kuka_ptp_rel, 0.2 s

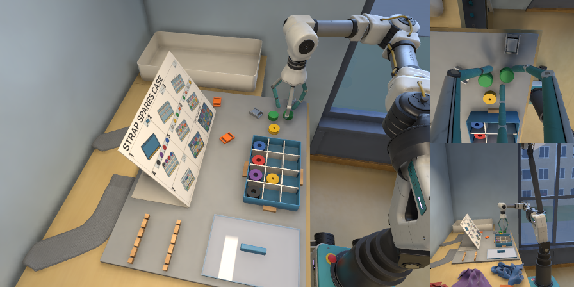R joints 98 100 -78 121 -85 97 51, 360 -435 49, 0 0 -100, -87 50 0, 51, tips 0 -32 200, 28 16 200, -27 16 199. Torso joints 202. Base. Camera 464 353 816, 14 -60 -79, -98 -18 -3

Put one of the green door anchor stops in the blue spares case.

PTP_REL {A1 -0.49, A2 0.05, A3 -0.39, A4 0.07, A5 -0.36, A6 -0.80, A7 -0.02}
GRIP(37.5)
SET_thumb({thumb_x 0.0, thumb_y 4.5, thumb_z 0.0})
SET_index({index_x -3.4, index_y -2.5, index_z 0.0})
SET_middle({middle_x 3.4, middle_y -2.0, middle_z 0.0})
